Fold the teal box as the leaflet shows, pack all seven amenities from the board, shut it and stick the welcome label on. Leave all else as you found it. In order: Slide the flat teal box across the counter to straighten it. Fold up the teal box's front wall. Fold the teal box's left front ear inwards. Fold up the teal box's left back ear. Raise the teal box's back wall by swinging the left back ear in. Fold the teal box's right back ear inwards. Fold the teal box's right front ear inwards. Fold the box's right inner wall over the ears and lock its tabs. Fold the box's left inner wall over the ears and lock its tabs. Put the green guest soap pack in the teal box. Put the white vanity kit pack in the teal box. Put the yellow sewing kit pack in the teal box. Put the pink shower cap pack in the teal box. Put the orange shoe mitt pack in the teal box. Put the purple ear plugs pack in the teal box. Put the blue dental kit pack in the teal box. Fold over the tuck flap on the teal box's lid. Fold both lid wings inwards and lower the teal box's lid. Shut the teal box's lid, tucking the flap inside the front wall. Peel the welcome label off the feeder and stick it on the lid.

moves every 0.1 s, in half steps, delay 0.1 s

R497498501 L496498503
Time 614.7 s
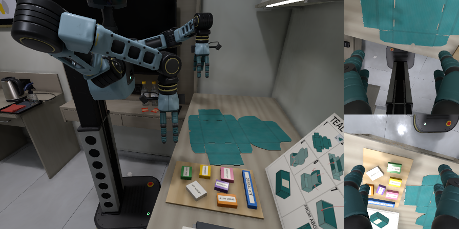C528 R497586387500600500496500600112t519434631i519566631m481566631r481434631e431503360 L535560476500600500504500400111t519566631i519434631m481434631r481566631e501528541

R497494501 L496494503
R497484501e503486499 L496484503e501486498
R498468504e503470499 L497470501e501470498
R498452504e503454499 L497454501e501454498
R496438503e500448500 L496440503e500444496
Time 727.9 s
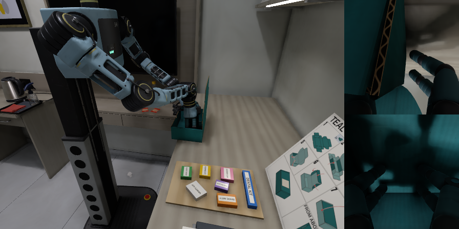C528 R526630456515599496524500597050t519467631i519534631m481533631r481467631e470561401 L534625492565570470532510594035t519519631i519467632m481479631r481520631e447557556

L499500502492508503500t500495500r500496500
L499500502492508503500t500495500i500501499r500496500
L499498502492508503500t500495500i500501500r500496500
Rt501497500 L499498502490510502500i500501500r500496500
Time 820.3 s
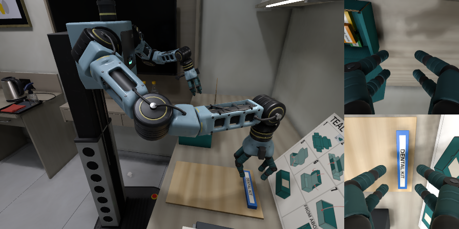C528 R563612362500600500598500480046t518469631i519531631m481531631r481469631e488554348 L535595504537593494516500599039t519528631i519472631m481472631r481528631e463557563

R500542500t500503500i500495499m500495499r500505499
R499560497t500504500i500496500m500497500r500504500
R501560498t500503499i500495499m500495499r500505499
R499554497t500500501i500500501m500500501r500500501
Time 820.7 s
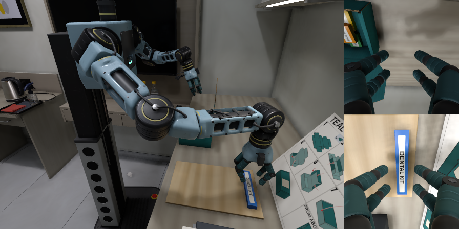C528 R564619361499600500598501480039t518472631i519527631m481527631r481473630e488555350 L535595504537593494516500599039t519528631i519472631m481472631r481528631e463557563

R497546501t500504499i500494499m500494499r500506499
R497540501t500500501i500501501m500501501r500499501
R497534501
R497522501
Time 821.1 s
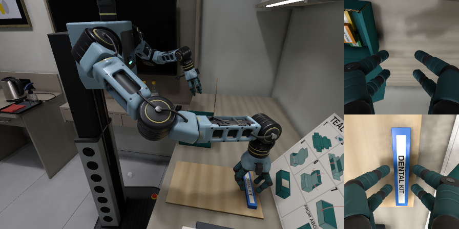C528 R564627361499600500598501480034t518474631i519525631m481525631r481475631e489557353 L535595504537593494516500599039t519528631i519472631m481472631r481528631e463557563

Ri500502500m500502500r500498500
R498502499
hold
hold
hold
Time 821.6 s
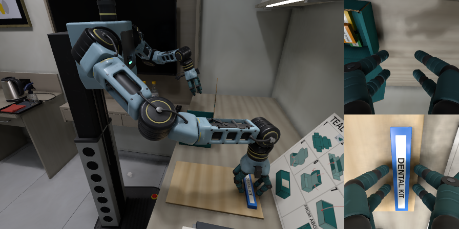C528 R564630361500600500598500480038t518473631i519527631m481527631r481473631e489558354 L535595504537593494516500599039t519528631i519472631m481472631r481528631e463557563

hold
R497498501
R496498503
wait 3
Rt500505500i500495500m500495500r500505500
hold
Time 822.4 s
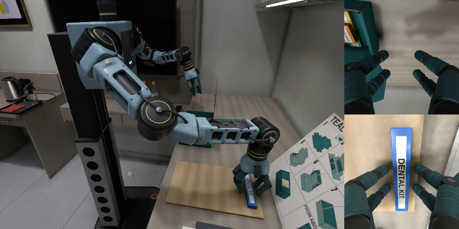C528 R564630362500600500598500480038t518473631i519527631m481527631r481473631e489558354 L535595504537593494516500599039t519528631i519472631m481472631r481528631e463557563

Rt500506500i500495500m500495500
Rt500506500i500495500m500495500r500505500
Rt500506500i500495500m500495500r500505500
Rt500506500i500495500m500495500
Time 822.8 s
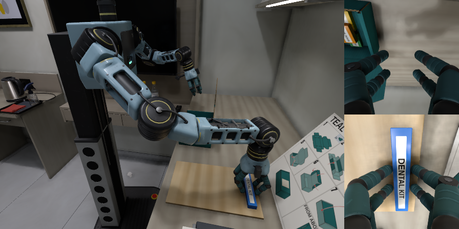C528 R564630362500600500598500480026t518480631i519522631m481522631r481478631e489558354 L535595504537593494516500599039t519528631i519472631m481472631r481528631e463557563

Rt500500499i500500499m500501500r500505500
Rt500504499i500496499m500496499r500503499
Rt500508497i500489496m500490496r500509497
Rt500512496i500482494m500483494r500514495
Ri500482493m500482493r500515494
Rt500511496m500483494
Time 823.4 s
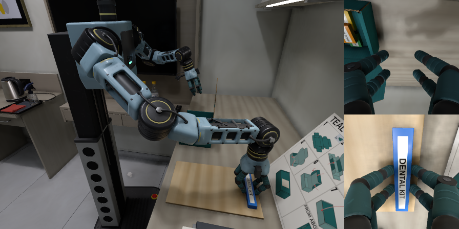C528 R564630362500600500598500480021t518483631i519520631m481519631r481482631e489558354 L535595504537593494516500599039t519528631i519472631m481472631r481528631e463557563

Ri500483494m500484494
hold
R497494501
R497468501e500486487
R493440505500502500500
R475428518
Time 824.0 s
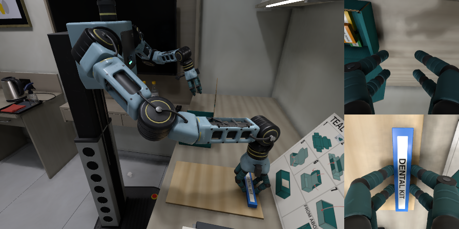C528 R564627362500600500598500480020t518483631i519519631m481519631r481482631e489558353 L535595504537593494516500599039t519528631i519472631m481472631r481528631e463557563

R452434536
R426450556
R404460572
R389470582
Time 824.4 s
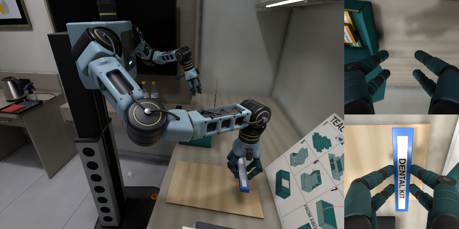C528 R556617368501600500598499479020t518483631i519519631m481519631r481482631e484556346 L535595504537593494516500599039t519528631i519472631m481472631r481528631e463557563

R385472586501502503500
R384474588
R387474587
R392476590
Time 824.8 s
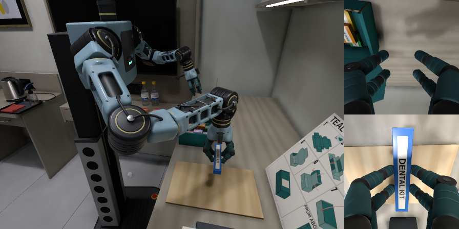C528 R537612383501600500598499479020t518483631i519519631m481519631r481482631e475558340 L535595504537593494516500599039t519528631i519472631m481472631r481528631e463558563

R402476593
R420478598501502503500e509522523
R439484604
R467488611
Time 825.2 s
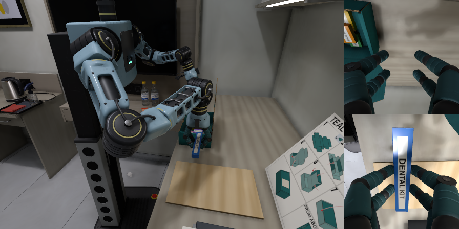C528 R522608399500600500598500478020t518483631i519519631m481519631r481482631e472560340 L535595504537593494516500599039t519528631i519472631m481472631r481528631e463558562

R491492617
R513494622
R526498627e574512600
R534500629e577498603
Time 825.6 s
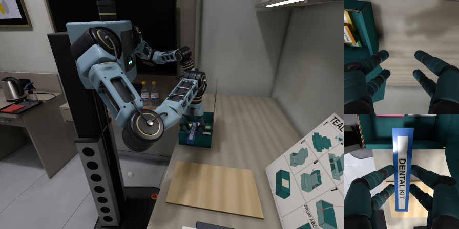C528 R521607418499600500597501478020t518483631i519519631m481519631r481482631e480566353 L535595504537593494516500599039t519528631i519472631m481472631r481528631e463558562

R539500629501502498500
R539500629
R536502625
R529514608
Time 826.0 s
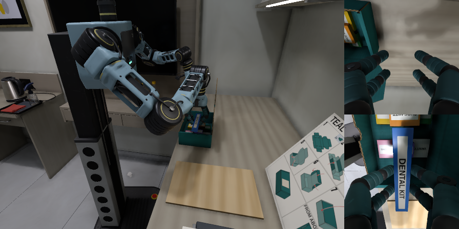C528 R528608440499600499597501477020t518483631i519519631m481519631r481482631e492566372 L535595504537593494516500599039t519528631i519472631m481472631r481528631e463558562

R524532583
R515552549
R507566522
R501564503
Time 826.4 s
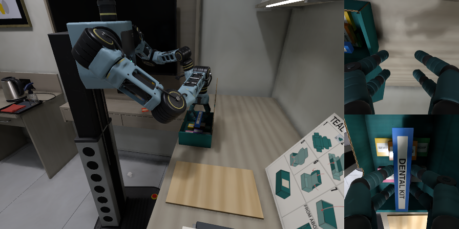C528 R532613454499600499597501477020t518483631i519519631m481519631r481482631e496565387 L535595505537593494516500599039t519528631i519472631m481472631r481528631e463558562

R499556497
R497536496
hold
hold
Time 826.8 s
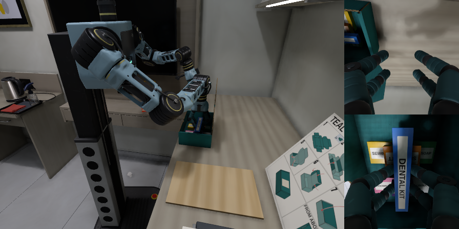C528 R532622454499600500597501477020t518483631i519519631m481519631r481482631e494568389 L535595504537593494516500599039t519528631i519472631m481472631r481528631e463558562

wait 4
R497498496
hold
hold
R499500497
R499500497
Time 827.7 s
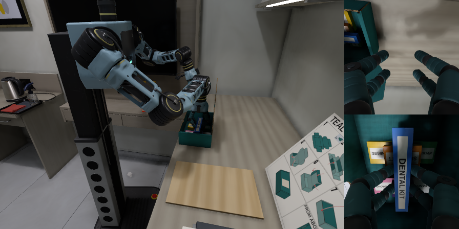C528 R532622454500600500597500477020t518483631i519519631m481519631r481482631e494568388 L535595504537593494516500599039t519528631i519472631m481472631r481528631e463558563

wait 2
Rt500505498i500491497m500492497r500508497
Rt500501500i500501500m500501500r500501500
Rt500498500i500502500m500502500r500498500
Rt500496500i500504500m500504500r500496500
Rt500492500i500506500m500506500r500493500
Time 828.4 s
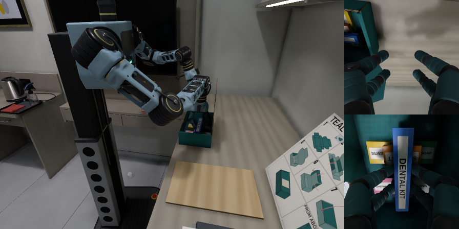C528 R532623454500600500597500477024t518481631i519522631m481521631r481481631e494568388 L535595504537593494516500599039t519528631i519472631m481472631r481528631e463558563

Rt500493500
Rt500496500i500502500m500502500
hold
R499496497
hold
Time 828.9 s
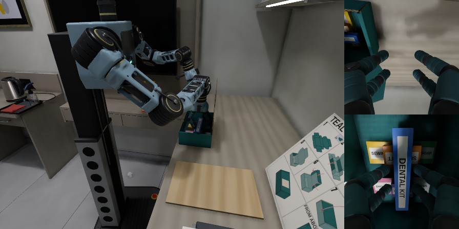C528 R532622454500600500597500477036t518474631i519526631m481526631r481475631e494568388 L535595504537593494516500599039t519528631i519472631m481472631r481528631e463558563

R497480496
R496458495498496499500
R493440492497486496500
R490438484494472495500e522476484
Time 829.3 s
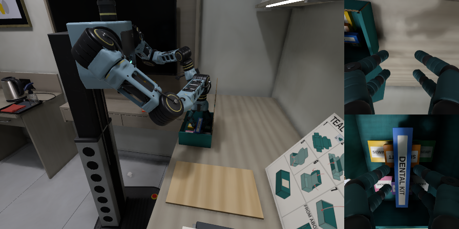C528 R532620454500600500597500477035t518474631i519526631m481526631r481474631e494568387 L535595504537593494516500599039t519528631i519472631m481472631r481528631e463558563

R486442479489460494500
R485446476488454494500
R486456479489462494500
R491474486493476496500
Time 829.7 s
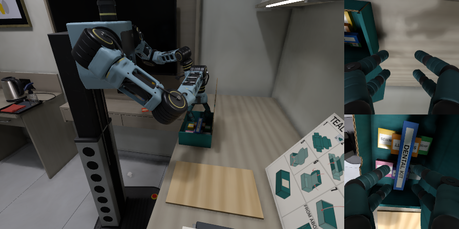C528 R531610451504600496600496497035t518474631i519526631m481526631r481474631e497564384 L535595504537593494516501599039t519528631i519472631m481472631r481528631e463558563

hold
R497498496
hold
hold
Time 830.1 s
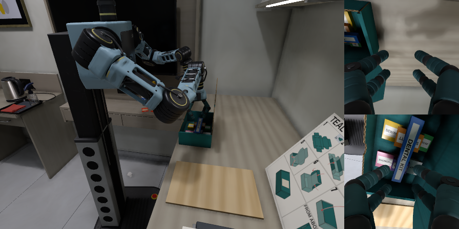C528 R530606450506600493600494507035t518474631i519526631m481526631r481474631e498562383 L535595504537593494516500599039t519528631i519472631m481472631r481528631e463558563

R497494496 L496494498
R497482496e502482501 L496482498e501484498
R499464497e502464501 L498464499e501466498
R498448499e501448503 L499446497e503450499
R496436498e503442504 L499434497e505444498
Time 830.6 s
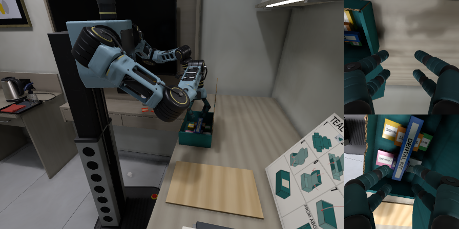C528 R530604449506600493600494507035t518474631i519526631m481526631r481474631e499560383 L535593504537593494516500599039t519528631i519472631m481472631r481528631e463555563

R496436498e503442504 L496436498e504444500
R496442498e502444501 L496442498e503448499
R499446497e501446503 L496446498e501450498
R499450497e499448502 L498450499e501450498
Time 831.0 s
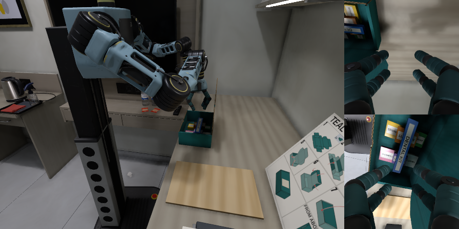C528 R530593449506600493600494507035t518474631i519526631m481526631r481474631e499550383 L535582504537593494516500599039t519528631i519472631m481472631r481528631e464546563

R499460497e497450501 L498460499e498452499
hold
R496490498 L497490496
hold
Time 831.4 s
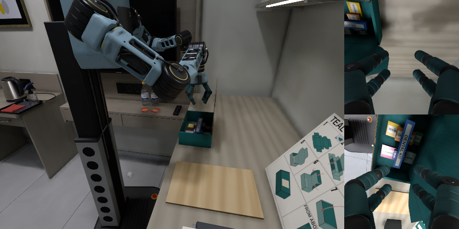C528 R530586449506600493600494507035t518474631i519526631m481526631r481474631e499542383 L535576505537593494516500599039t519528631i519472631m481472631r481528631e463538563

hold
hold
hold
hold
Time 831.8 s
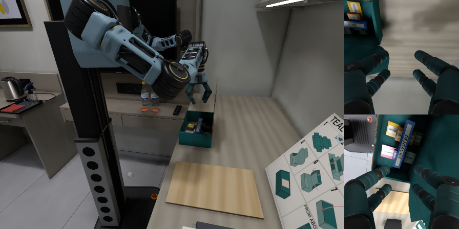C528 R530586450506600493600494507035t518474631i519526631m481526631r481474631e499542383 L535575504537593494516501599039t519528631i519472631m481472631r481528631e463538562

B500504494
B499514479
B498527461
B497537447
B497540443
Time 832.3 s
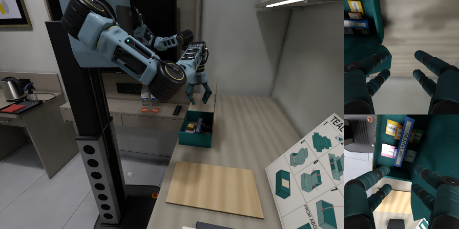C528 R530586448506600493600494502035t518474631i519526631m481526631r481474631e495542384 L538575502536593492521500598039t519528631i519472631m481472631r481528631e469538566

B497536448
B498526462
B499513480
hold
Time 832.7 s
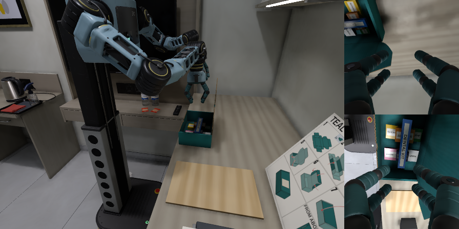C528 R528586451505599491599494488035t518474631i519526631m481526631r481474631e484542390 L544576503535593486535501594039t519528631i519472631m481472631r481528631e485538573

hold
hold
hold
hold
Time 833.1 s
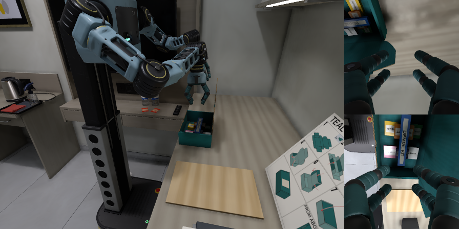C528 R528586447505600492599494486035t518474631i519526631m481526631r481474631e483542390 L545575500535593486536500593039t519528631i519472631m481472631r481528631e487538573

hold
R499500497
R498500495500500500500
hold
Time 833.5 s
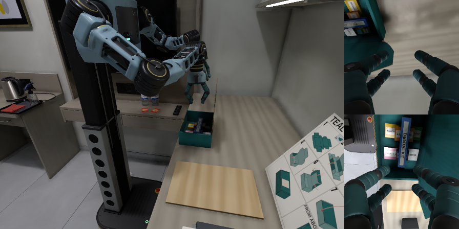C528 R528586449505600492599494487035t518474631i519526631m481526631r481474631e484542390 L545575502535593486536501593039t519528631i519472631m481472631r481528631e486538573

hold
hold
R492506498493486496500t500503500i500497500m500498500r500503500 L498498499495492509500t500496500i500504500m500505500r500495500
R488512496486474493500t500506498i500492498m500492498r500508498 L500498496491486518500t500495500
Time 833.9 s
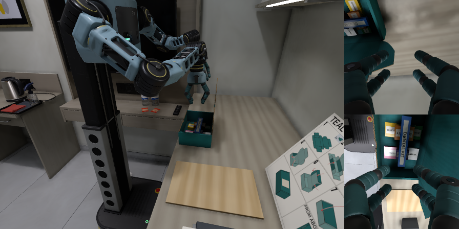C528 R528586449505600491599494487035t518474631i519526631m481526631r481474631e484542390 L545575501535593486536500593039t519528631i519472631m481472631r481528631e486538573

R483518493480462492500t500502500i500497500m500498500r500502500 L502496492488480523500i500504500m500505500r500495500
R483518493476460490500t500507498i500489497m500490497r500510497 L502496492487478525500t500495500i500504500m500505500r500495500
R483518493476460490500t500498501i500502501m500502501r500498501 L500496491486478527500t500496500i500504500m500504500r500495500
R483520493476460490500t500498501 L499498493486478527500i500504500
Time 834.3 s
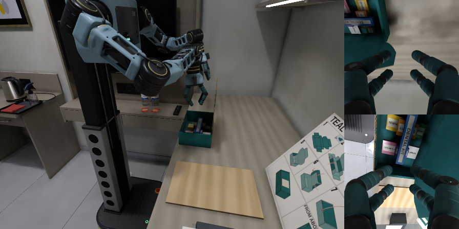C528 R526589448511598483599490505025t518479630i519520630m481521630r481479630e484541390 L545575500525595484526510596030t519523631i519476631m481478631r481523631e488539571

R483520493478460491500 L501498494486478527500t500498499i500504499m500504499r500496499
R481520493478458491500 L501498494486476527500t500492498i500512497m500513496r500487496
R481518493478460491500 L501496494486476527500t500498500i500503500m500504499r500496499
R481520493478460491500 L501496494487478525500t500494499i500509498m500509497r500491497
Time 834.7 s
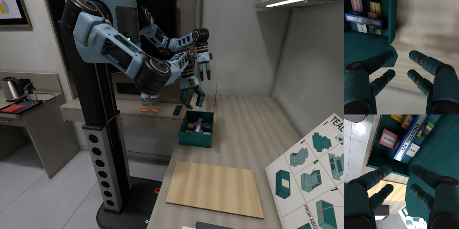C528 R524592447522594473594486530029t518477631i519523631m481523631r481477631e485540390 L545575499512597478511521597019t519518630i519482630m481483630r481516630e490542567

R481520493478460491500 L501498494487478525500t500504501i500496502m500494502r500507502
R483520493478460491500 L501498494487478525500
R483518493477460488500 L499498493486478527500
R483520493479460489500e508488497 L499498493486478527500i500497501m500496501
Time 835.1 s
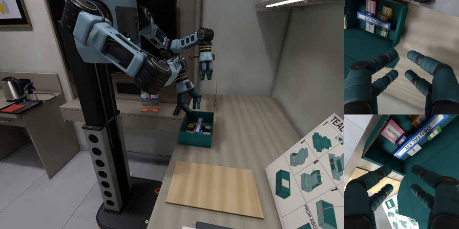C528 R522596446534588468583487554030t518477631i519523631m481523631r481477631e485540389 L546575498501596471494529596017t519517630i519484630m481485630r481515630e492543565

R481520493478458491500 L501498494486478527500
R482520491478458491500 L501498494487478525500i500499500
R482520491476460490500 L501498494487478525500
R482520491476460490500 L501498494487476525500
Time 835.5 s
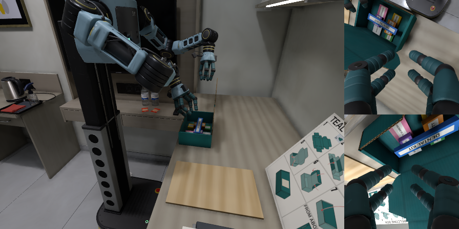C528 R520599445548581467567491574030t518477631i519523631m481523631r481477631e486538389 L546575497490592463477534591021t519519631i519482631m481481631r481519631e493545562

R481520493478460491500 L501498494487476525500
R481520493478460491500 L499498493484478526500
R482520491478460491500 L501498494484478526500
R484520492478460491500 L501498494486478527500
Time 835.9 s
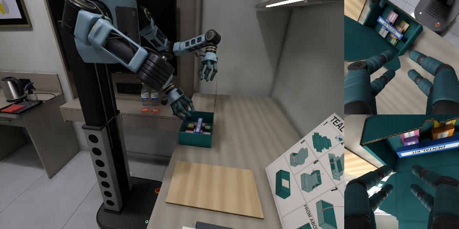C528 R517603444560574469547499588030t518477631i519523631m481523631r481477631e487537389 L546574496482587454459536584021t519519631i519481631m481481631r481519631e493547560

R484518492478462491500 L501498494487476525500
R484518492480464492500e509488505 L500498491486476527500
R486516493482468491500 L504498488486476527500
R489516492486474493500 L507496486485476528500
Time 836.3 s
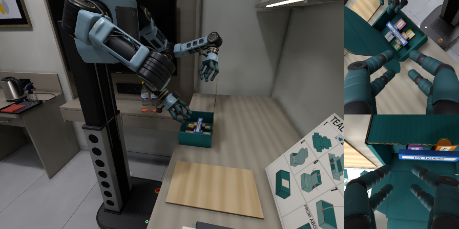C528 R515606443571566475526509596030t518477631i519523631m481523631r481477631e488536389 L547574495476579444443535574021t519519631i519481631m481481631r481519631e493548558

R491514495489480494500 L510494481485474528500
R496510495492486498500 L512492477484474530500
R497508496 L517492473483472532500
R499506497 L519490472482472534500
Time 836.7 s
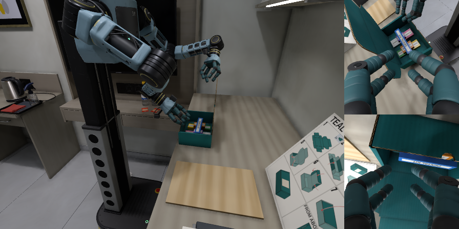C528 R514608442576562480513516598030t518477631i519523631m481523631r481477631e488535390 L549573492472569434427529562021t519519631i519481631m481481631r481519631e493550555

R499506497 L520490470482472534500
R499506497 L519490467482470531500
R499506497 L519490467482470531500
R499506497e491510495 L519490467483470532500
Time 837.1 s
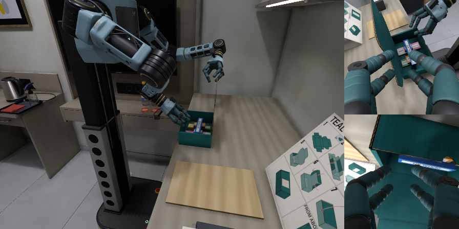C528 R514609442576562481511517598030t518477631i519523631m481523631r481477631e488535390 L552571487471556422413519546021t519519631i519481631m481481631r481519631e495552550

R501506498e489514492 L518490469482472534500
R501506498e487516491 L519490472483472532500
L511492479486480522500
hold
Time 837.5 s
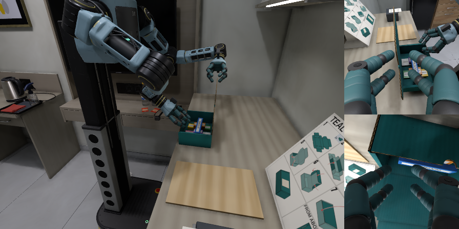C528 R515611442576562481512517598030t518477631i519523631m481523631r481477631e487537389 L556570482475542413405504529022t519519631i519481631m481481631r481519631e495554546

R496500498
hold
hold
hold
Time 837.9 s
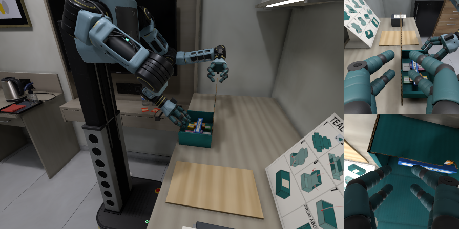C528 R515611442576562481512516598030t518477631i519523631m481523631r481477631e486537388 L557569480477538410403500525021t519519631i519481631m481481631r481519631e494555545

hold
hold
L497498496
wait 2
R498504499 L494504486
R497508496 L490510472502498501500
R497510496501498498500 L486516461
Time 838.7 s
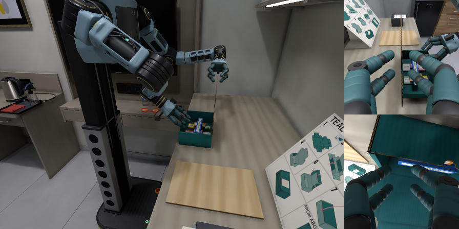C528 R515611442576562481512516598030t518477631i519523631m481523631r481477631e486538388 L557569480477538410403501525021t519519631i519481631m481481631r481519631e494555545

R497510496e489512492 L486516459
R496512498e485516490 L486516459500498500500
R496512498500498500500e483518489 L486514461
R496508498e488512494 L489510474
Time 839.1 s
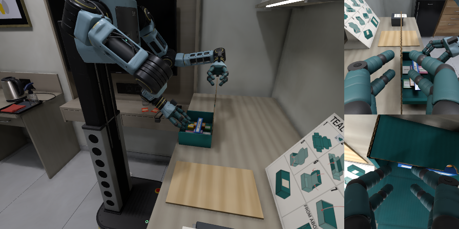C528 R515613441577561481511516598030t518477631i519523631m481523631r481477631e485539388 L555572473478539410403500524021t519519631i519481631m481481631r481519631e493556542

hold
hold
hold
Ri500502501 Lt500496500i500505500m500504500r500495500
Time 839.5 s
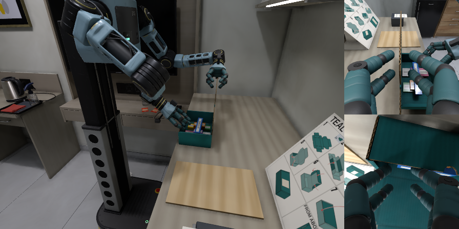C528 R515613441577562482510515598028t518477631i519522631m481523631r481477631e483540386 L554573470478539410403500523021t519519631i519481631m481481631r481519631e492557541

hold
Ri500503501 Lt500496500i500505500m500505500r500495500
Lt500496500i500505500m500505500r500495500
Lt500496500i500505500m500504500r500495500
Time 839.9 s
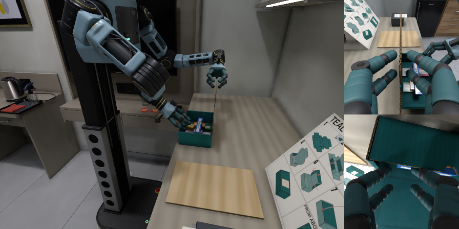C528 R515613441577562482510515598029t518477631i519522631m481523631r481477631e483540386 L554573470478539410403500523013t519515631i519486631m481485631r481514631e492557541

Ri500503501 Lt500496500i500505500m500505500r500495500
Lt500496500i500505500m500505500r500495500
Lt500496500i500505500r500495500
Lt500496500i500505500m500505500r500495500
